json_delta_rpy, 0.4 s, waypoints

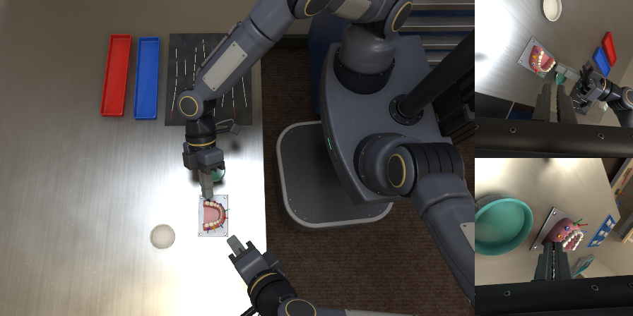R 516 175 38, 1 77 -64, -52 56 65, 2. L 461 310 159, 34 -61 -71, 35 -62 70, 8. Camera 461 345 860, -3 -29 -96, -99 10 0

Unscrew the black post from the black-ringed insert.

{"right": {"position": {"x": -0.3, "y": -0.4, "z": -0.7}, "rotation": {"roll": -11.3, "pitch": -33.6, "yaw": 34.3}, "grip": 0.00}, "left": {"position": {"x": 0.2, "y": -0.1, "z": 0.0}, "grip": 0.08}}
